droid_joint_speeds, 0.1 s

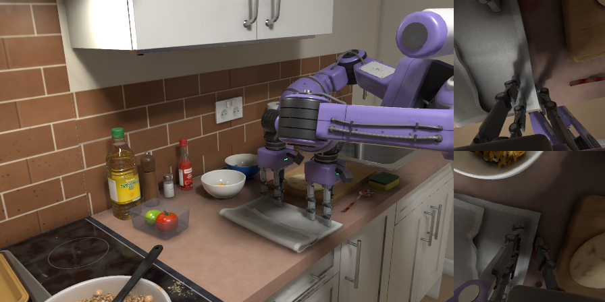R joints 44 102 -42 119 -90 66 -98, 420 -398 24, 0 0 -100, -73 -68 0, 29. L joints 119 4 -91 97 -90 72 -110, 297 -264 24, 0 0 -100, -73 -69 0, 29. Torso joints 477. Camera 551 791 562, 2 -95 -30, -100 -1 -4

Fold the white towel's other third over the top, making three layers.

[-0.01, 0.00, 0.00, 0.00, -0.02, -0.04, 0.01, 1.00, -0.03, 0.03, 0.01, 0.00, 0.01, -0.03, -0.04, 0.85, 0.000]
